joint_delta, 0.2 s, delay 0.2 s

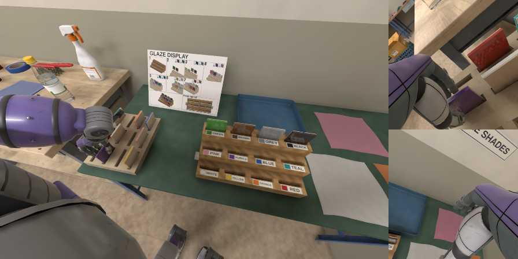R joints 132 52 -57 88 -102 108 -149, 502 -288 542, 0 0 -100, 100 0 0, 96, tips 15 -12 123, 21 106 124, 4 106 125, -13 107 122. L joints 108 103 -124 131 45 -94 144, 192 484 76, -8 -2 -100, 29 -96 0, 33, tips 14 -23 125, 21 -71 126, 4 -70 125, -13 -71 121. Torso joints 464. Base. Head 28 52. Camera 137 35 545, 54 29 -79, 47 -88 0

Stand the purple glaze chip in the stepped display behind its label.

L500500500500500500500485t501492500i500509500m500508500r500508500 B500500500 E499500
